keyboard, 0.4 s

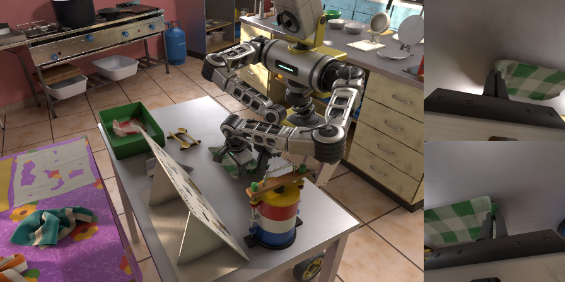R 152 719 901, -19 98 -7, 45 3 -89, 7. L 84 715 867, 18 98 11, -45 -2 89, 2. Base. Camera 757, -2 56 83, 100 4 0

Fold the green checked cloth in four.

R> a4 r12 w9 x2 L> a4 r9 w8 k1 x2
